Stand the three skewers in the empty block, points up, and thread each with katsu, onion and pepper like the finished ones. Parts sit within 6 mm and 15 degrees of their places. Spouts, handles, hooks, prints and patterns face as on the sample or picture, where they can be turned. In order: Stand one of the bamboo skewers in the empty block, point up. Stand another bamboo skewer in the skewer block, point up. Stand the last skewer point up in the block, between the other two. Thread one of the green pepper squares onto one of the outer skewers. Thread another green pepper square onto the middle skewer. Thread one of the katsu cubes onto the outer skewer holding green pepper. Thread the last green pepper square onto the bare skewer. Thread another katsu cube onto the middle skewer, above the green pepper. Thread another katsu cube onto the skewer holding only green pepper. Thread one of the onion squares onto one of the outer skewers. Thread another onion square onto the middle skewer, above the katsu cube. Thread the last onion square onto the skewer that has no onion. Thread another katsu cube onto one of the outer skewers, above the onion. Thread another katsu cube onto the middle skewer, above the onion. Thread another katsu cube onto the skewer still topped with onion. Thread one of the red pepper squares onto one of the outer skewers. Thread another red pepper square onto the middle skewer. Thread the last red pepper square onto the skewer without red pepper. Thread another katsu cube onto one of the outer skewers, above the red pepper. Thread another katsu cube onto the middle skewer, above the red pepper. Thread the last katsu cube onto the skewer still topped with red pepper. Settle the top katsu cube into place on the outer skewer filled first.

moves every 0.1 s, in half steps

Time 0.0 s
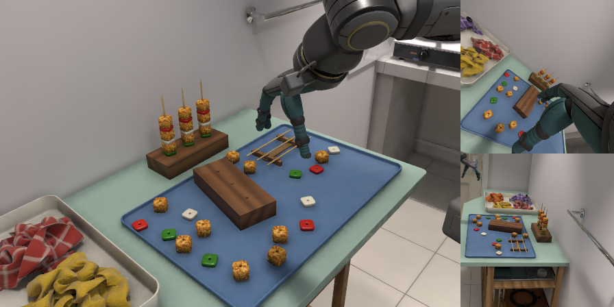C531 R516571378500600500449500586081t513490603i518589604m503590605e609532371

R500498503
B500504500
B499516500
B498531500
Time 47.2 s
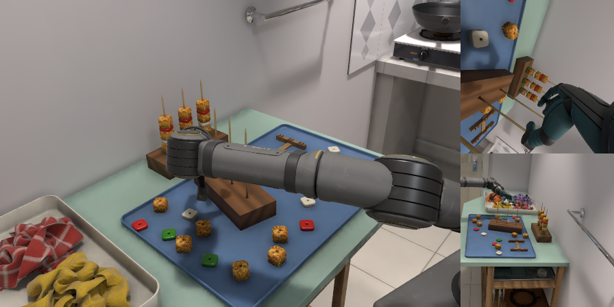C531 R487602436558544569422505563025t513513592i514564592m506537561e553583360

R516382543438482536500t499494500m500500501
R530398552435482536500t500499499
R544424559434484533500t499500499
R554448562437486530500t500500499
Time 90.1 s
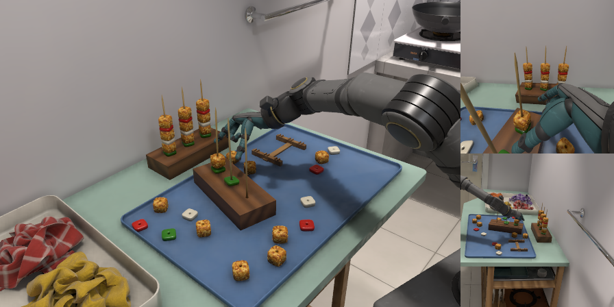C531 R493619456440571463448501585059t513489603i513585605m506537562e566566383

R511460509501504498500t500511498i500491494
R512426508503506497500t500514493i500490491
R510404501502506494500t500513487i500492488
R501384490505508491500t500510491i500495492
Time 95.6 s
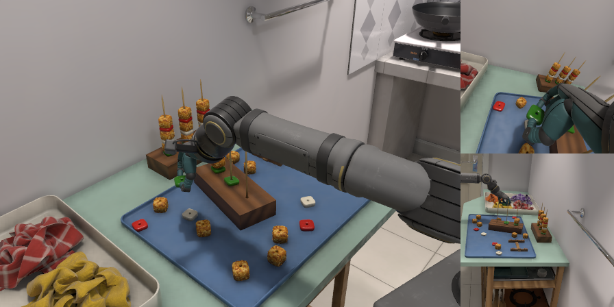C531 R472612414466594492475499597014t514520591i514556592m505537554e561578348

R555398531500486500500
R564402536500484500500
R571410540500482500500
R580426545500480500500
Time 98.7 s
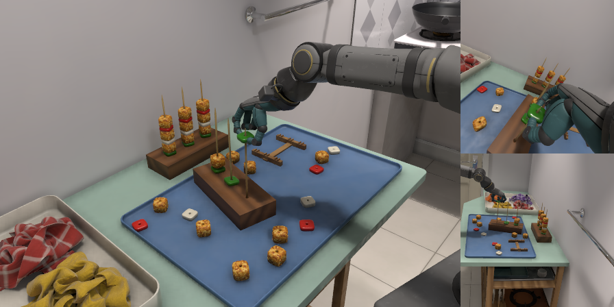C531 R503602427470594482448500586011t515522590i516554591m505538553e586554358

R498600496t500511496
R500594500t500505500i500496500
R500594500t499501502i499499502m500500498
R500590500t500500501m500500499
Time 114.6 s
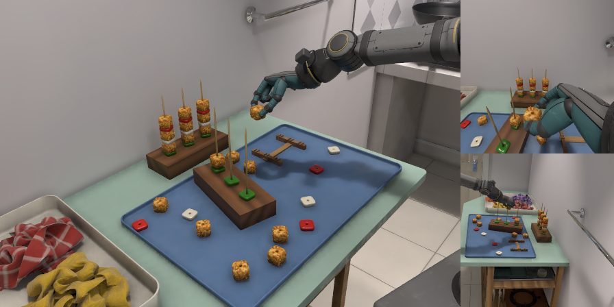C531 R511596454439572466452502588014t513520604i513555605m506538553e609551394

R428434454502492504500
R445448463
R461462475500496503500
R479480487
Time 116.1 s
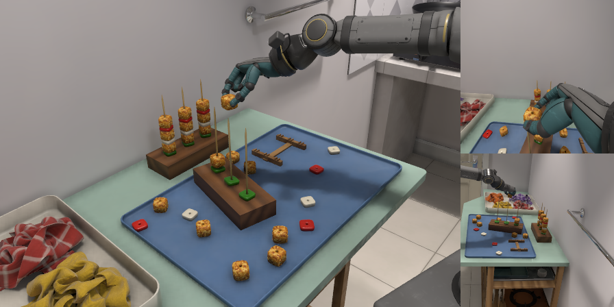C531 R496584442439570463448500586013t513521604i513555605m506538553e604551393

R496512480
R498512490
R500514497
R500514500
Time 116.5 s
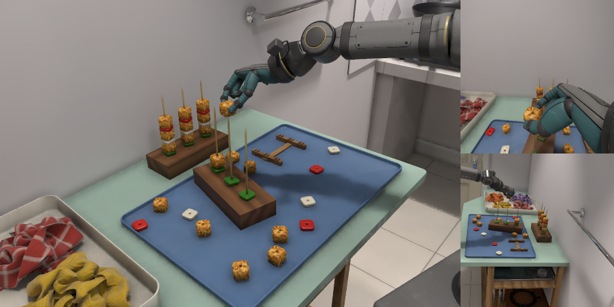C531 R495586440439570463448500585013t513521604i512555605m506538553e604550391

R500518500
R502520501
R502528501
R502538501
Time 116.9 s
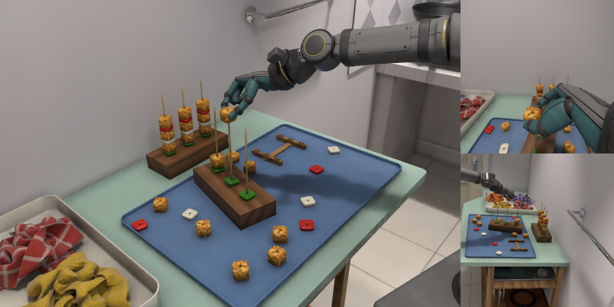C531 R495590440439570463448499586012t515522604i512555605m506538553e604551392

R502558501
R502578501
R500590503t498520494
R499598502
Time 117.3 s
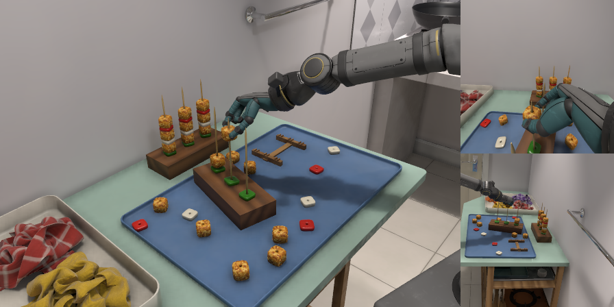C531 R495603440439570464448499586012t516522604i512555605m506538553e604552396

R500600500
R500600500
R500594500t497520494i504480493
R500586500
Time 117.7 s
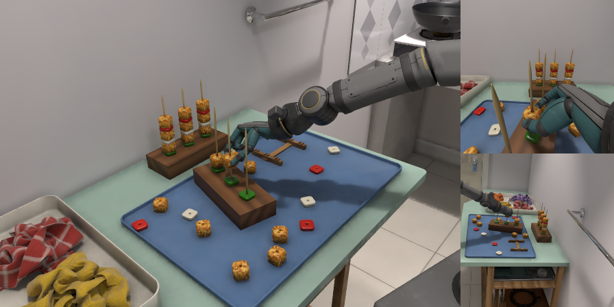C531 R495617440439570464448499586012t516522604i513555605m506538553e604556405

R501570498
R501552498
R500530500
hold
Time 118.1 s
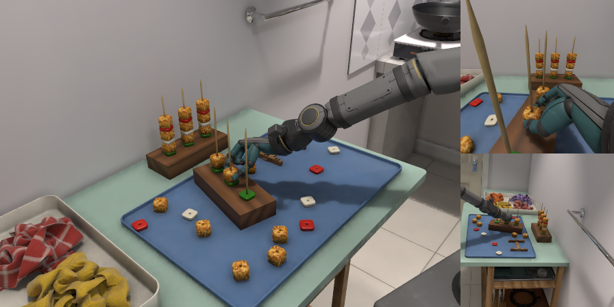C531 R495626440439570463448500585012t515522604i516555605m506538553e604560411

R500508500
hold
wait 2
R499502502t499510498i500489497
R499498502t501500500i500499500
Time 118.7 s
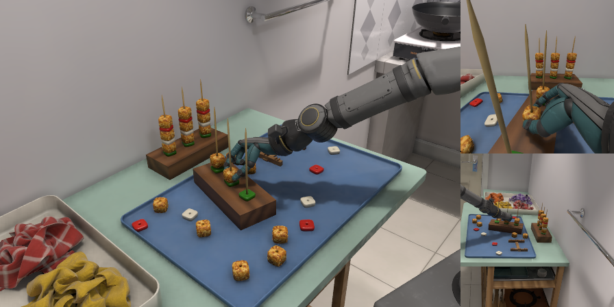C531 R495626440439570463448500585013t515521605i516556606m506538553e604560411

Rt500499500i500501500
Rt500499500i500502500
Rt500499500i501502500
R502496501t500498500i501502500
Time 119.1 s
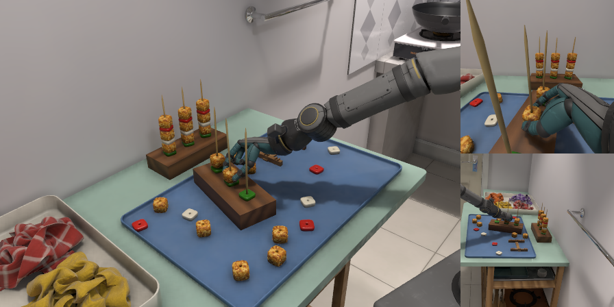C531 R495626440439570463448500585017t515518605i516559606m506538553e604560410

R508488507t499492500i499509500m500499503
R516476511t498489500i498511500m500499506
R521458515501502498500t498492500i497509500m500499506
R522438514m500500505
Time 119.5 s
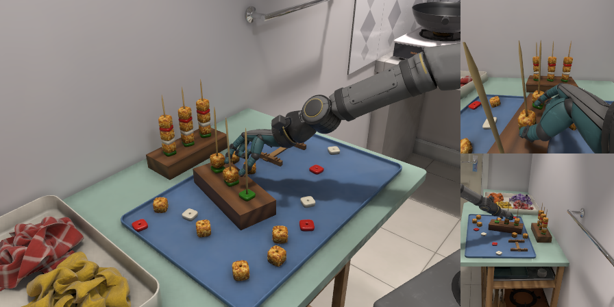C531 R498621442439571464449500586031t513509605i514569606m506536559e606558408

R512412508502504494500m500500504
R503394503504504493500
R492380493505506491500
R488376487505508491500m500500501
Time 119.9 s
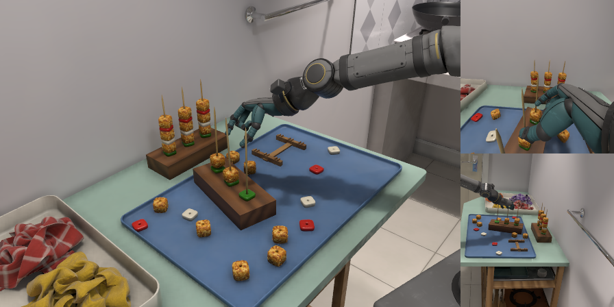C531 R499605442441574467451500587032t513509605i513570606m505536562e604551395

R480376477506510490500
R475382468509512487500
R469400460510514485500
R468420454509514484500
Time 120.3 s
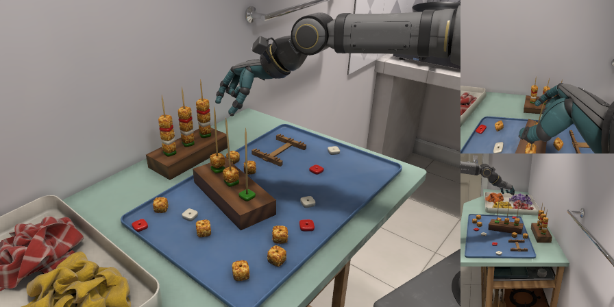C531 R494582436446581476458499591032t513508605i513570606m505536562e601549386

R469452450509514484500
R470482448509516484500
R470518443510516485500
R471548441509516484500
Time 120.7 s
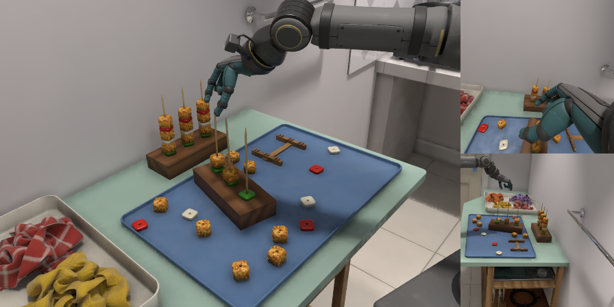C531 R488580426453587485467498594032t513508605i513570606m505536562e596550385

R474576441507514485500
R479598445506514484500
R485610453505512485500
R488616461503512487500e467514511
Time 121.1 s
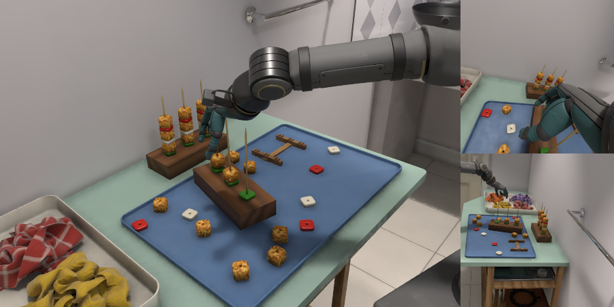C531 R484598417461592492475497597032t513508605i513570606m505536562e590552385

R495620469501510490500
R498620475499508492500
R503614481498508493500
R505604488
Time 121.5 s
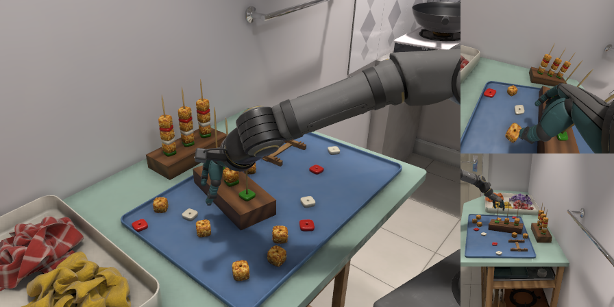C531 R484620412466594494480499598032t513508605i513570606m505536562e584555387

R507582492497506497500
R505560497
R506532500
hold
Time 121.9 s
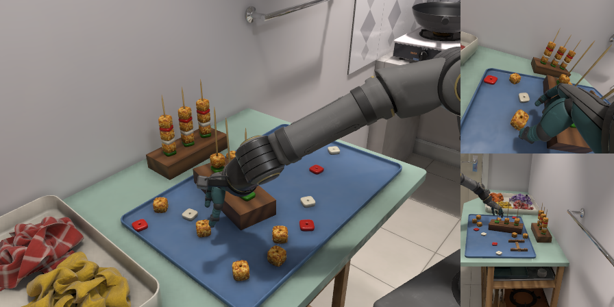C531 R485630411466594494482500598032t513508605i513570606m505536562e580557388

hold
hold
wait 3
R490510499t500504500i500498500
R483522498
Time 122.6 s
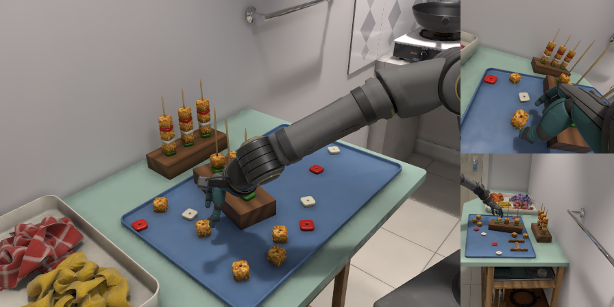C531 R485630411466594494482500598032t513509605i513570606m505536562e580557388

R479534497t500504500
R483536498t500504500i500497500
R490528499t500504500i500496500
R496518499t500504500i500496500
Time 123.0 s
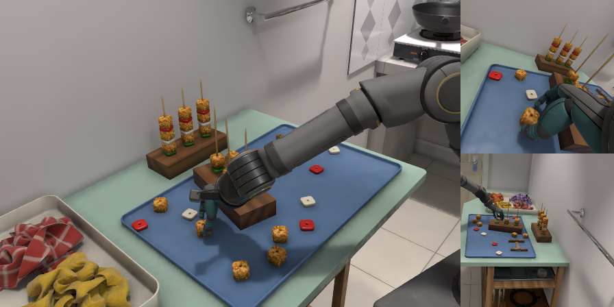C531 R481637411467594494482500598025t513514605i513566606m505536562e575560389

Rt500505499i500494499
Ri500493499
Rt499504500i499494500
Rt499503500i499496500
